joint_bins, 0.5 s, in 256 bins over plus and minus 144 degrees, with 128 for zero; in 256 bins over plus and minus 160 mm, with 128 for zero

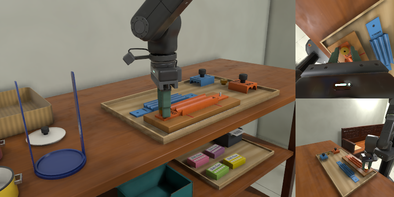R joints -27 45 88 0 47 137, 534 166 56, 0 0 -100, 93 -36 0, 38. Torso joints 444. Camera -15 535 322, 81 -47 -33, -52 -86 -4

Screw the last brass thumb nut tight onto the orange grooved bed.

130 126 127 128 131 123 89 128
